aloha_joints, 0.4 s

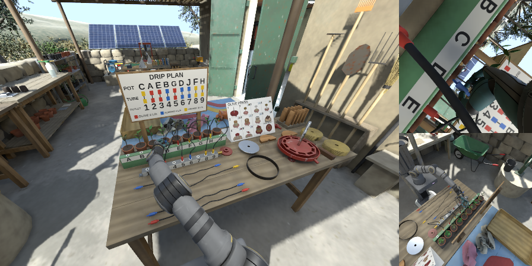R joints -33 61 -27 62 79 -27 -129, 751 85 975, 59 -78 -21, 80 60 -1, 1, tips 17 28 90, 16 47 91, 6 37 53. Torso joints 523. Base. Head -20 34. Camera 23 129 1514, 78 -28 -57, -34 -94 0
[-0.574, 1.062, -0.466, 1.087, 1.387, -0.470, -2.251, 0.02, 0.017, 0.028, 0.090, 0.016, 0.047, 0.091, 0.006, 0.037, 0.053, 0.523, 0.000, 0.000, 0.000, -0.346, 0.601]

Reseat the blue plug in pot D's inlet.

[-0.588, 1.106, -0.485, 1.078, 1.351, -0.509, -2.252, 0.01, 0.018, 0.042, 0.083, 0.019, 0.032, 0.081, 0.006, 0.037, 0.053, 0.523, 0.000, 0.000, 0.000, -0.346, 0.601]
